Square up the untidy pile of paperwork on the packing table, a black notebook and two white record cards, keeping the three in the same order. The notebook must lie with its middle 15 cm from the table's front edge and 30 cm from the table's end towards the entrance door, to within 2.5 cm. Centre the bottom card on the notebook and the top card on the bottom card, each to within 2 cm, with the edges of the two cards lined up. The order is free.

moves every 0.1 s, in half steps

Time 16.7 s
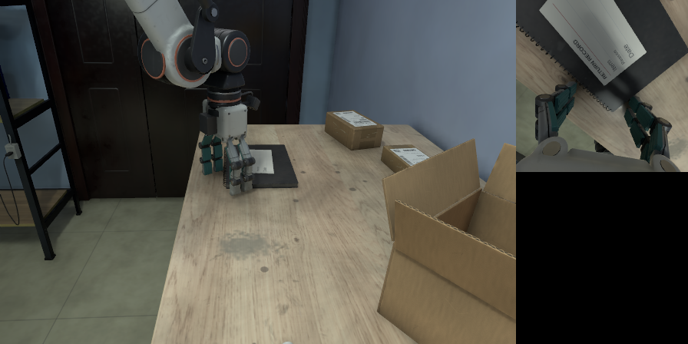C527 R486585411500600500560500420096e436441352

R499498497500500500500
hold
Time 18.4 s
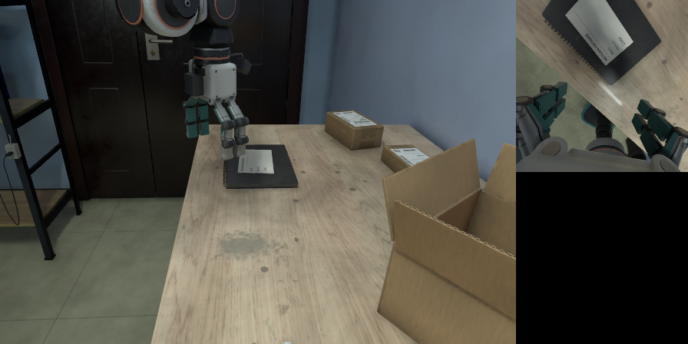C527 R481564407500600499560500420120e424428340

R499454497
R501474498
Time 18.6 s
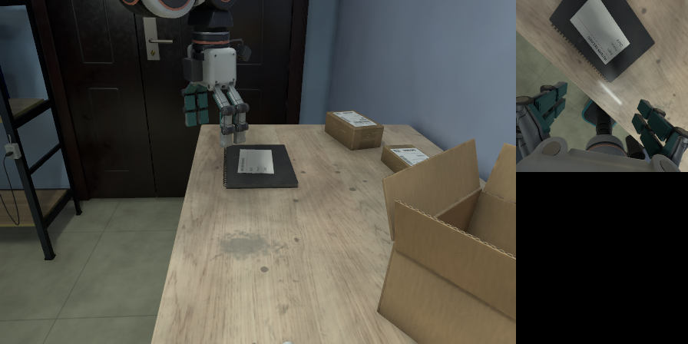C527 R481559407500600499560500420120e422426337

hold
hold
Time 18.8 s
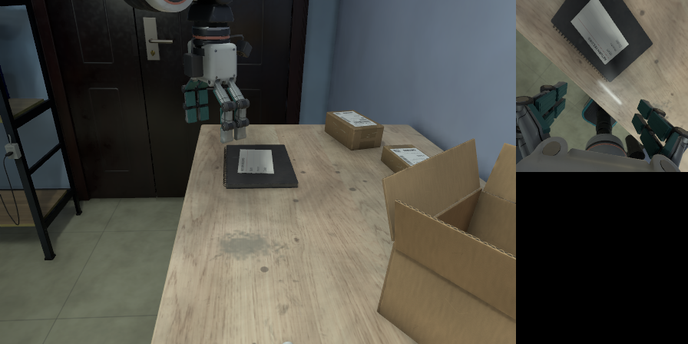C527 R482558407500600499560500420120e422426337

hold
hold
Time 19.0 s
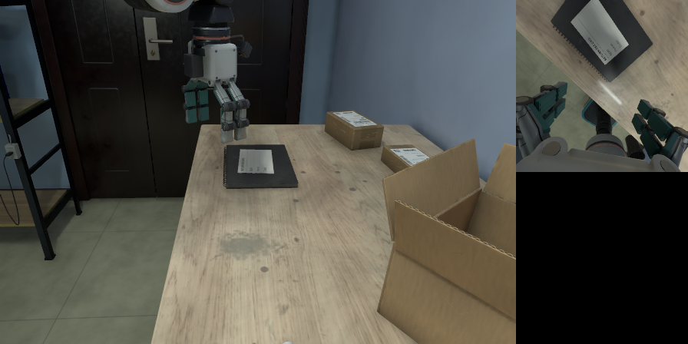C527 R482558407500600500560500420120e422426337

hold
hold
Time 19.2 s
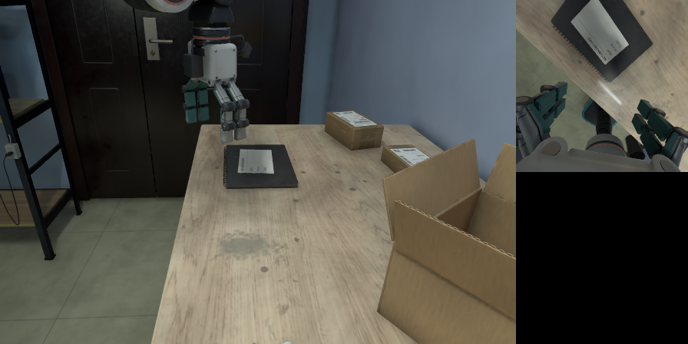C527 R482558407500600500560500420120e422426337

hold
hold
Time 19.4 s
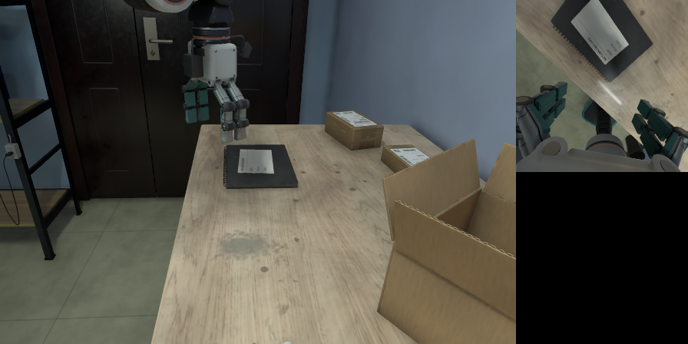C527 R482558407500600500560500420120e422426337

done
